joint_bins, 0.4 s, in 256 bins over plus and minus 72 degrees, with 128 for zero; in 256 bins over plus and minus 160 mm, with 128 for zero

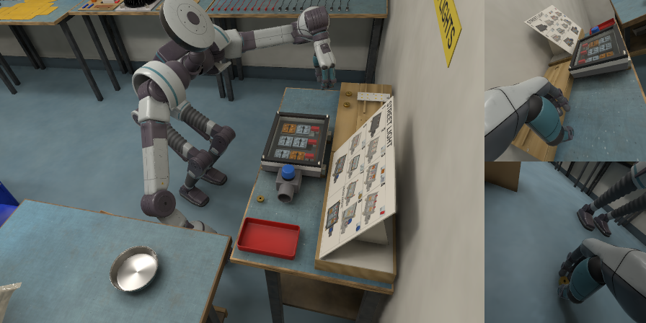R joints 76 45 -94 62 -75 58 35, 425 -387 28, -1 0 -100, -85 53 0, 17, tips 21 37 154, 34 75 155, 9 74 155. L joints 121 54 -49 114 83 -87 19, 737 189 909, 0 0 -100, -79 61 0, 35, tips 21 -31 153, 34 -86 155, 9 -86 154. Torso joints 142. Base. Camera 1249 -1003 1769, -46 53 -71, 82 55 -12

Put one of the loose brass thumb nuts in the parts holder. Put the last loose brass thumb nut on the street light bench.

131 134 127 139 125 129 134 1 129 132 127 128 127 128 128 126 127 128 128 128 128 128 128 128 74 128 128 128 128 128 128 128 128 128 128 128 128 128
